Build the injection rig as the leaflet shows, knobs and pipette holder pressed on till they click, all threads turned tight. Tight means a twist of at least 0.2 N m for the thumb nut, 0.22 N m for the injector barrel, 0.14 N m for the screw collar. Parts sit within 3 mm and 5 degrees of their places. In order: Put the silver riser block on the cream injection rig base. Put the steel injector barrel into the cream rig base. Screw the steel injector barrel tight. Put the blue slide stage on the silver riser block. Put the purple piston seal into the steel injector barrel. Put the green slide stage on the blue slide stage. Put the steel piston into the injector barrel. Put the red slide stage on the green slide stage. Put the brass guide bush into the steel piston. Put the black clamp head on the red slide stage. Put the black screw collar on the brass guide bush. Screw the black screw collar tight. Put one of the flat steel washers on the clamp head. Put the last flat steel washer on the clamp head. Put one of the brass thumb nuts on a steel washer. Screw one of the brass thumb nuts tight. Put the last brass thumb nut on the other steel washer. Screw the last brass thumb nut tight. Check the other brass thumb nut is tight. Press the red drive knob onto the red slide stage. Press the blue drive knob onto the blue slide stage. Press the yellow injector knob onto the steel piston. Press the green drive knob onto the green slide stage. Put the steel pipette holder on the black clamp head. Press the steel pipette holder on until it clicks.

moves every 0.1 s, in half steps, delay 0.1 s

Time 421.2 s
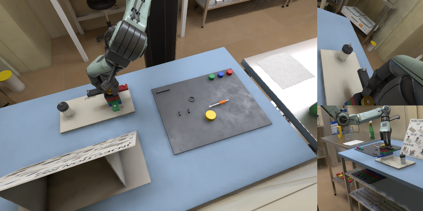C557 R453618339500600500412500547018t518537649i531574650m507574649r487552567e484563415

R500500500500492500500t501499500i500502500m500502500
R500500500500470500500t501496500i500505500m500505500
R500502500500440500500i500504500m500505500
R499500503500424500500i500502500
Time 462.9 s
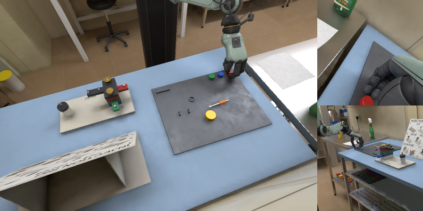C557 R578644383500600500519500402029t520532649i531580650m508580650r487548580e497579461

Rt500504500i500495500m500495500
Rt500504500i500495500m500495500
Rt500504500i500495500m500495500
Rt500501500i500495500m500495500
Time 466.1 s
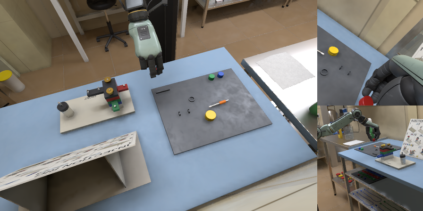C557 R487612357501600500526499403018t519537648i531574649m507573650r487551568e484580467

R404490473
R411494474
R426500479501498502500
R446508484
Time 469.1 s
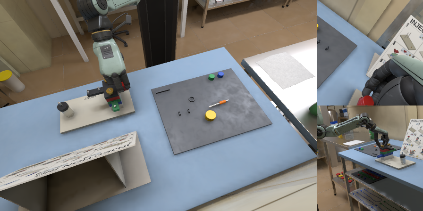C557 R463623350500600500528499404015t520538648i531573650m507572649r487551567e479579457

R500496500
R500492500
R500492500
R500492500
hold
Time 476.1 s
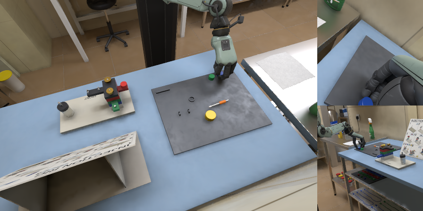C557 R567644380500600500519500402020t520533648i531573650m508573650r487548579e491579465

Ri499498499
Rt501506499i499497499r500500496
Rt501507498m499496499r500500497
Rr500500497
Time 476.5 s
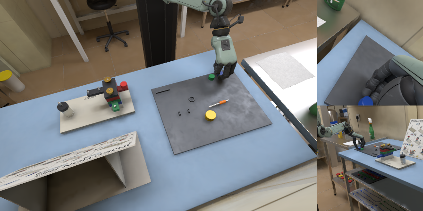C557 R567644380500600500519500402019t520535649i531573650m508572650r487548574e491579465

R497488499500502500500t501508498i500496499r500501497
R491466499500506500500r500501497
R471452497500514500500m500496498r500501497
R442446492500522500500t500508498i499495498r500501497
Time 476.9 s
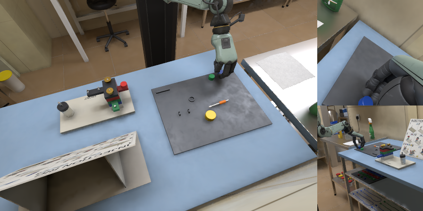C557 R565639380500600500515500401018t520536648i531573650m508571650r487549571e490580466

R422448489500528500500t500509498i499494498m500496498
R408454488501532502500t500510498r500501498
R401458485501532502500r500502499
R401462485501532502500
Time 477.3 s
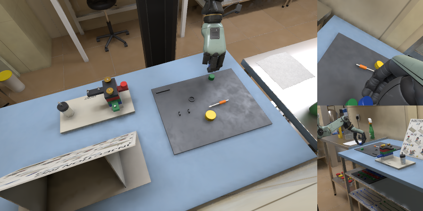C557 R547628377501600500493500400017t520536648i531573650m508571650r487551568e484580470

R401466485501532502500
R398468484501532502500
R396470485501532502500
R394472486500534504500
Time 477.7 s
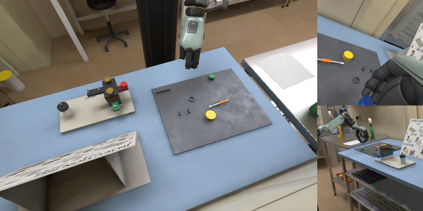C557 R525620374501600500469501405017t520536649i531573650m508571650r487552567e482580475

R394474486500534504500
R394476486501532502500
R396478485501532502500
R394482486499532503500
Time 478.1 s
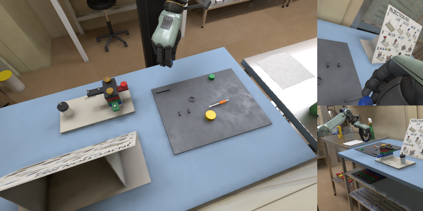C557 R502614371501600500447501415017t520536649i531573650m508571650r487552567e482580476

R394482484499532503500
R394486484502534504500
R394488484502534504500
R392494484501532502500
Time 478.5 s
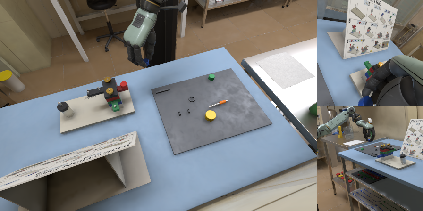C557 R478611368501600500427501431017t520536649i531573650m508571650r487552567e484580471

R392498484499532503500
R394506486500532504500
R403518486500530504500
R417532489501528502500
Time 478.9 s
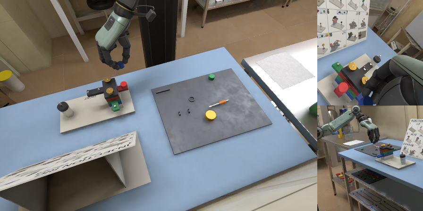C557 R455611364501600500413501451017t520536649i531573650m508571650r487552567e484580464

R442542492501522502500
R470548495499514503500
R491538499499508503500
R499518503
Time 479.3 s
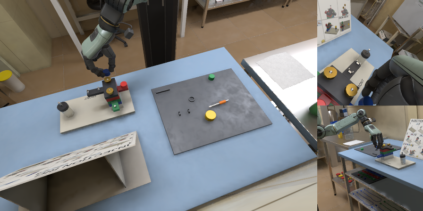C557 R444620363501600500407501463017t520536649i531573650m508571650r487552567e483580462

R500504500
Rt502510497m500495498
hold
hold
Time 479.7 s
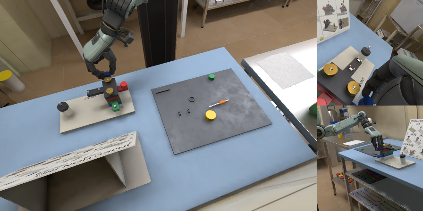C557 R444621363501600500407501464017t520536648i531573650m508571650r487552567e483580462

R501514502
R501528502
R501530502
R500526500
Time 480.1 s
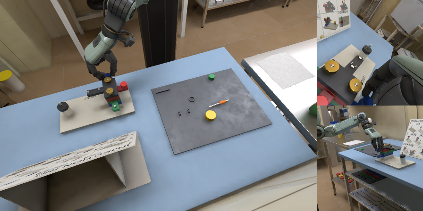C557 R444625363501600500407501464017t520536648i531573650m508571649r487552567e483580463

R500518500
R498512501
R500510500
R500510500
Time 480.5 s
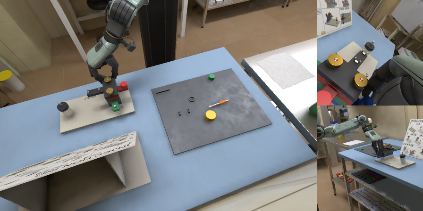C557 R444629363501600500407501464017t520536648i531573650m508571649r487552567e483580463

hold
hold
hold
R500508500t501519495i497490497m500491497r500499501
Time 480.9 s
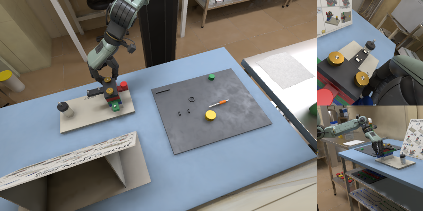C557 R444630363500600500407500464017t520536648i531573650m508571649r487552567e483580463

R500516500t503531489i497484494m499486493r500499502
R500518500t504536486i497481493m499483492r500499501
R501522502t504537485
R501522502r500501499
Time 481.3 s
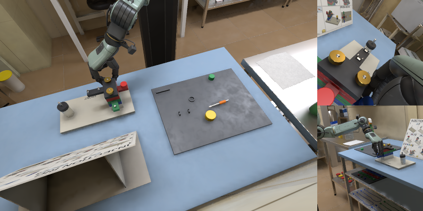C557 R444632363500600500407500464015t520536648i531571649m507570649r487551569e483580463

Rt504536485
hold
hold
R500512500
R500504500
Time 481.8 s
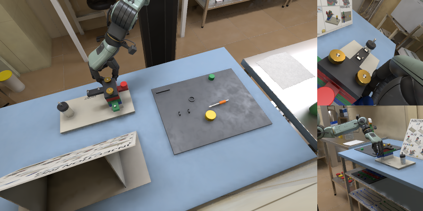C557 R444632363500600500407500464015t520537648i532572649m508570649r487552568e483580463

R500496500
R500492500500500500500
R500492500t503533487i496484494m499485492r500500499
Rt503534487i496483494m499484492
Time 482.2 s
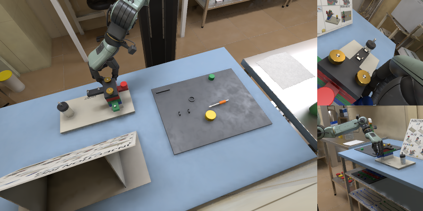C557 R444631363500600500407500464015t520537648i531572650m507570649r487552567e483580463

Rt503536486i496482493
hold
Rt503527490i498486495m500487494
Rt501509497i499495498m500496498
R500492500t500499500i500501500m500501500
hold
R500494500i500501500m500501500
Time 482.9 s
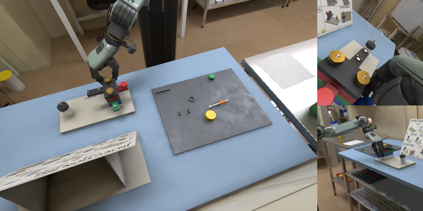C557 R444631363500600500407500464019t520534649i531574650m507572650r487552567e483580463

Rt500500499i500501500
Rt500498500i500503500m500503500
Rt500495500i500506500m500508500r500498504
Rm500508500r500497507
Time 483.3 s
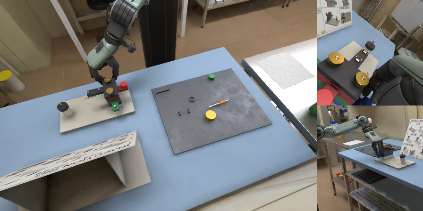C557 R444630363500600500407500464025t520532648i531577650m507575650r487551568e483580463

Rt500499500m501505500r500497509
Rr500499507
R500498500r500500505
Rr500500503
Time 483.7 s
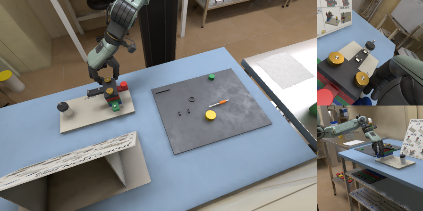C557 R444630363500600500407500464030t520531648i531580650m508580650r487549578e483580463

hold
hold
R500476500t499497500i500504500m500504500r500500501
R502448499t499493500i500507500m500507500
R507426497500498500500t500491500i500509500m500510500
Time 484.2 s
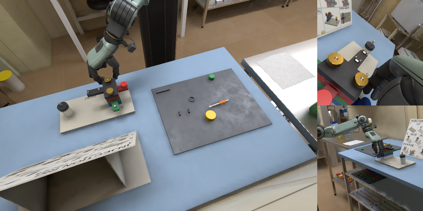C557 R444626363500600500407500464033t520530648i531582650m508582650r487549579e483580463

R521418493500496500500t500493500
R549430482502494499500
R576450470502492499500
R596470464502490499500
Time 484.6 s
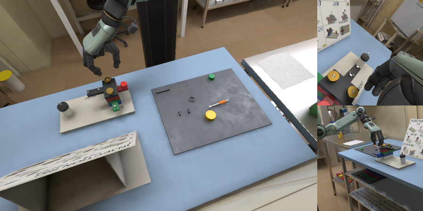C557 R452610360500600500408500461049t519522648i531590650m508591650r487549580e484579457

R602484464502490499500
R601494462500492500500
R601502462500492500500
R602506464501490497500
